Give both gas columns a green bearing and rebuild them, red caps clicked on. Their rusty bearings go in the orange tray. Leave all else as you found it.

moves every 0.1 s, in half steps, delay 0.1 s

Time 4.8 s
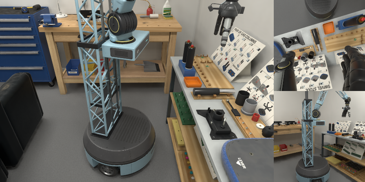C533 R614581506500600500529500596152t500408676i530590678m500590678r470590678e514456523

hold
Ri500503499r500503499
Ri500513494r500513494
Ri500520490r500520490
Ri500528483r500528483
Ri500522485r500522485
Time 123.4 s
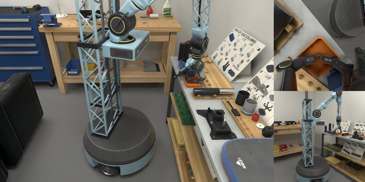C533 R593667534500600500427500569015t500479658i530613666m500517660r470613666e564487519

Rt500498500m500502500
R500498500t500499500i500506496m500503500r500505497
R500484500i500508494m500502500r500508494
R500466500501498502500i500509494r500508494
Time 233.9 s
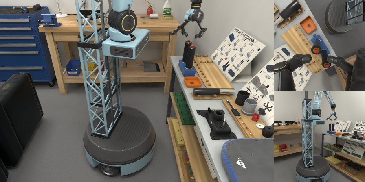C533 R589598569501600500416500555054t500461663i530622660m500538666r470625657e505449561

R493488501t500489513m500509511
Rm500506507
hold
hold
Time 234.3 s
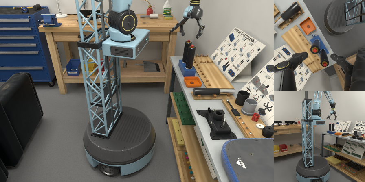C533 R588597569500600500416500555076t500450676i530622659m500548678r470625657e503449560

hold
hold
hold
hold
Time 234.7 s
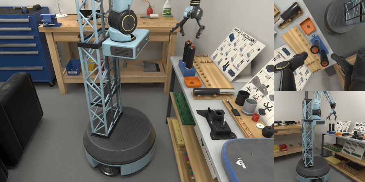C533 R588597569500600500416500555075t500450676i530622659m500548678r470625657e504449560

hold
hold
hold
hold
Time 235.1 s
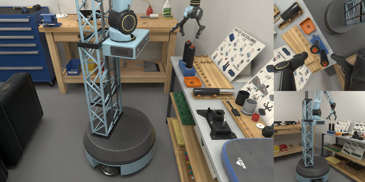C533 R588597569500600500416500555075t500450676i530622659m500548678r470625657e504449560

hold
hold
hold
hold
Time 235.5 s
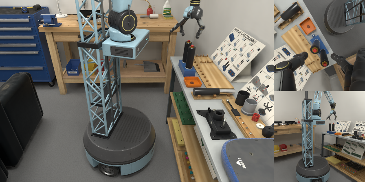C533 R588597569500600500416500555075t500450676i530622659m500548678r470625657e504449560

done
